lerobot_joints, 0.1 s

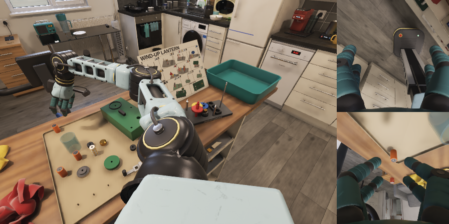R joints 66 71 -57 64 -91 73 67, 567 -538 137, 41 12 -91, -23 97 2, 35, tips 19 -26 132, 19 26 131, -19 26 131, -19 -25 131. L joints 126 68 -94 129 -61 103 -26, 329 226 282, 0 0 -100, 0 -100 0, 112, tips 19 66 131, 19 -66 131, -19 -66 131, -19 66 131. Torso joints 736. Base. Head -83 41. Camera 63 -85 565, 9 -75 -66, -99 -12 0
{"right_j1.pos": 66.0, "right_j2.pos": 70.5, "right_j3.pos": -56.9, "right_j4.pos": 64.2, "right_j5.pos": -90.8, "right_j6.pos": 73.0, "right_j7.pos": 66.9, "right_grip.pos": 32, "right_thumb_x.pos": 19.0, "right_thumb_y.pos": -25.9, "right_thumb_z.pos": 131.6, "right_index_x.pos": 18.6, "right_index_y.pos": 25.8, "right_index_z.pos": 131.4, "right_middle_x.pos": -18.6, "right_middle_y.pos": 25.7, "right_middle_z.pos": 131.0, "right_ring_x.pos": -18.6, "right_ring_y.pos": -25.4, "right_ring_z.pos": 131.1, "left_j1.pos": 125.6, "left_j2.pos": 68.1, "left_j3.pos": -94.2, "left_j4.pos": 129.2, "left_j5.pos": -61.2, "left_j6.pos": 103.5, "left_j7.pos": -25.9, "left_grip.pos": 100, "left_thumb_x.pos": 18.6, "left_thumb_y.pos": 66.1, "left_thumb_z.pos": 131.0, "left_index_x.pos": 18.6, "left_index_y.pos": -66.1, "left_index_z.pos": 131.0, "left_middle_x.pos": -18.6, "left_middle_y.pos": -66.1, "left_middle_z.pos": 131.0, "left_ring_x.pos": -18.6, "left_ring_y.pos": 66.1, "left_ring_z.pos": 131.0, "t1.pos": 736.5, "forward.pos": 0.0, "left.pos": 0.0, "turn_left.pos": 0.0, "pan.pos": -83.0, "tilt.pos": 41.2}

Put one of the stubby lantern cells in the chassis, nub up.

{"right_j1.pos": 71.4, "right_j2.pos": 55.7, "right_j3.pos": -62.4, "right_j4.pos": 49.9, "right_j5.pos": -102.0, "right_j6.pos": 66.4, "right_j7.pos": 82.2, "right_grip.pos": 32, "right_thumb_x.pos": 19.0, "right_thumb_y.pos": -26.0, "right_thumb_z.pos": 131.6, "right_index_x.pos": 18.6, "right_index_y.pos": 25.8, "right_index_z.pos": 131.3, "right_middle_x.pos": -18.6, "right_middle_y.pos": 25.2, "right_middle_z.pos": 131.0, "right_ring_x.pos": -18.6, "right_ring_y.pos": -26.0, "right_ring_z.pos": 131.1, "left_j1.pos": 125.6, "left_j2.pos": 68.1, "left_j3.pos": -94.2, "left_j4.pos": 129.2, "left_j5.pos": -61.1, "left_j6.pos": 103.5, "left_j7.pos": -25.9, "left_grip.pos": 100, "left_thumb_x.pos": 18.6, "left_thumb_y.pos": 66.1, "left_thumb_z.pos": 131.0, "left_index_x.pos": 18.6, "left_index_y.pos": -66.1, "left_index_z.pos": 131.0, "left_middle_x.pos": -18.6, "left_middle_y.pos": -66.1, "left_middle_z.pos": 131.0, "left_ring_x.pos": -18.6, "left_ring_y.pos": 66.1, "left_ring_z.pos": 131.0, "t1.pos": 736.7, "forward.pos": -0.2, "left.pos": -0.1, "turn_left.pos": 0.0, "pan.pos": -83.0, "tilt.pos": 41.2}
